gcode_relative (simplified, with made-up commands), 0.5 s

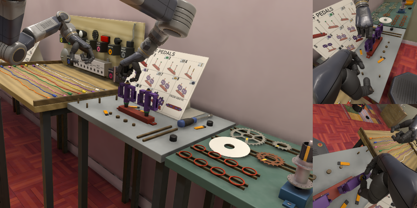R 466 56 133, 0 0 -100, -55 83 0, 6, tips 17 31 107, 18 62 108, 6 43 74, -10 40 66, -21 39 60. L 369 263 179, -32 -34 -88, -72 69 0, 14, tips 18 -27 106, 17 -67 108, 6 -44 74, -10 -40 66, -21 -39 60. Base. Camera -260 -757 390, 72 63 -30, 68 -73 9

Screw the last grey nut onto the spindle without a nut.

T1 G91 G1 X-1.2 Y1.0 Z1.2 A0.0 B-0.1 C18.0 S0.0
T1 M100 (thumb) 0.0 0.0 0.1
T1 M100 (index) 1.5 -10.3 0.4
T2 G91 G1 X0.1 Y0.6 Z-0.2
